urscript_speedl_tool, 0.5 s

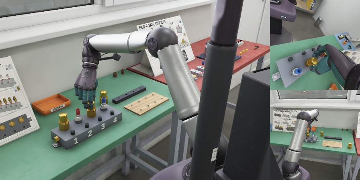R -161 547 978, 0 100 0, -15 0 -99, 32, tips 15 23 125, 24 70 125, 7 70 125, -10 41 66, -21 39 60. Base. Camera 644, 1 44 90, 100 -2 0

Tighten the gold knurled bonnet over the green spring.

speedl(in_tool([0.001, -0.001, -0.001, 0.00, 0.00, 0.12]), a=5)
rq_move(231)
set_thumb([0.000, 0.006, -0.001])
set_index([0.000, -0.015, 0.000])
set_middle([0.000, -0.019, 0.000])
set_ring([0.000, 0.000, 0.000])
set_little([0.000, 0.000, 0.000])
set_base([0.000, 0.000, 0.000])
